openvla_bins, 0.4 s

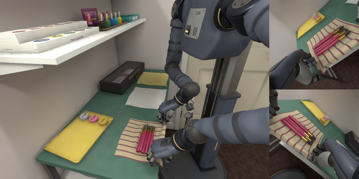R 163 171 752, 6 86 50, -98 -4 18, 0, tips 16 48 124, 21 61 125, 4 55 125, -13 52 121, -28 54 109. L 107 278 574, 6 86 50, 96 9 -27, 31, tips 15 -24 125, 21 -70 125, 4 -70 126, -12 -70 122, -28 -72 109. Base. Camera 1021, -6 -86 -50

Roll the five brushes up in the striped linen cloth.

128 128 128 128 128 128 0 128 128 128 128 128 128 128 128 128 128 128 128 128 128 128 128 128 128 128 128 128 85 128 128 128 128 128 128 128 128 128 128 128 128 128 128 128 128 128 128
